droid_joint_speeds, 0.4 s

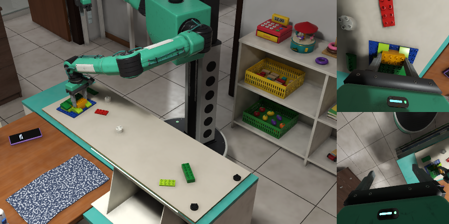R joints 109 77 -82 125 -70 109 -128, 404 -374 324, -1 0 -100, 0 100 0, 110. L joints 92 12 -109 81 95 -72 3, 616 -10 56, 0 1 -100, 91 40 0, 63. Torso joints 570. Base. Camera 1081 1679 1224, -40 -70 -59, -86 51 -1

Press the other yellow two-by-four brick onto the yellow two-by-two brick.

[0.00, 0.00, 0.00, 0.00, 0.00, 0.00, 0.00, 0.00, 0.00, 0.00, 0.00, 0.01, -0.01, 0.01, 0.01, 0.30, 0.001, 0.000, 0.000, 0.000]
